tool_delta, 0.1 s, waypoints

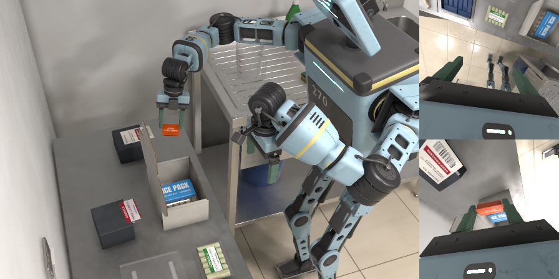R -135 1145 1361, -10 96 -26, 99 13 8, 58. L 138 926 941, 0 100 0, -38 0 92, 110. Base. Camera 1329, 0 67 75, 100 0 0

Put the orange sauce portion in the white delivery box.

R403524542512480545498 L500500500500500500500 B500500500
